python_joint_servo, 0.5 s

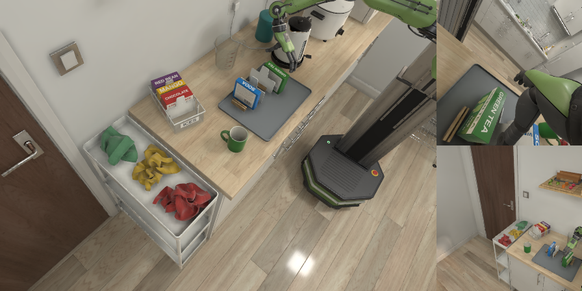R joints -61 107 46 81 29, 353 -602 164, 21 -3 -98, 11 99 0, 96, tips 15 -32 110, 21 126 111, 4 126 112, -13 127 108. Torso joints 774. Base. Camera 1362 -254 1049, -45 -26 -85, -63 77 10
arm.servo_j([-1.064, 1.867, 0.809, 1.411, 0.498])
arm.gripper.move(0.096)
arm.move_thumb(0.015, -0.032, 0.110)
arm.move_index(0.021, 0.126, 0.111)
arm.move_middle(0.004, 0.126, 0.112)
arm.move_ring(-0.013, 0.127, 0.108)
torso.move(0.774)
base.move(0.000, 0.000, 0.000)

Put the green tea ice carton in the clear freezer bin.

arm.servo_j([-1.063, 1.866, 0.808, 1.411, 0.499])
arm.move_thumb(0.015, -0.033, 0.111)
torso.move(0.721)
